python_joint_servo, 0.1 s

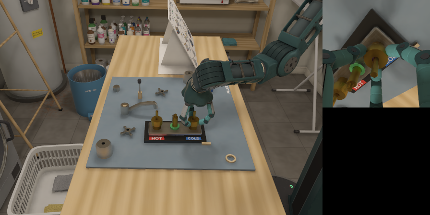R joints -43 32 69 -46 -110 -85, 464 244 70, 4 -8 -100, -43 90 -9, 34, tips 0 -26 152, 22 12 152, -22 13 152. Torso joints 815. Base. Camera 390 1001 680, 19 -78 -60, -97 -25 1
arm.servo_j([-0.758, 0.555, 1.210, -0.803, -1.923, -1.490])
arm.gripper.move(0.034)
arm.move_thumb(0.000, -0.026, 0.152)
arm.move_index(0.022, 0.012, 0.152)
arm.move_middle(-0.022, 0.013, 0.152)
torso.move(0.815)
base.move(0.000, 0.000, 0.000)

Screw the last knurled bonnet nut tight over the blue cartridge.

arm.servo_j([-0.752, 0.573, 1.180, -0.795, -1.954, -1.440])
arm.gripper.move(0.032)
arm.move_thumb(0.000, -0.027, 0.152)
arm.move_index(0.023, 0.012, 0.152)
arm.move_middle(-0.023, 0.013, 0.152)
